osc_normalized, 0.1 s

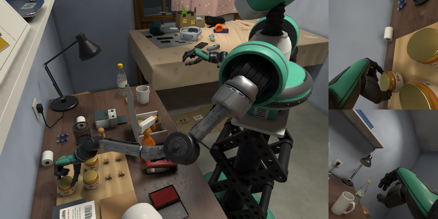R 467 -286 265, 75 34 -57, 51 24 82, 13, tips 15 33 124, 24 61 125, 7 61 125, -10 40 66, -22 39 59. L 562 576 72, -2 48 -87, -99 -12 -5, 31, tips 15 -17 124, 15 -81 125, 6 -44 72, -10 -40 64, -21 -39 57. Base. Camera -51 871 821, 40 -70 -58, -87 -50 0

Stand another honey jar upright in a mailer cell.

[0.000, 0.000, 0.000, 0.000, 0.000, 0.000, 0.72, 0.000, 0.000, 0.000, 0.000, 0.000, 0.000, 0.000, 0.000, 0.000, 0.000, 0.000, 0.000, 0.000, 0.000, 0.000, 0.000, 0.000, 0.030, 0.000, 0.000, 0.000, 0.67, 0.000, -0.008, 0.000, 0.000, 0.006, 0.000, 0.000, 0.000, -0.007, 0.000, 0.000, -0.007, 0.000, 0.000, 0.000, 0.000, 0.000, 0.000]
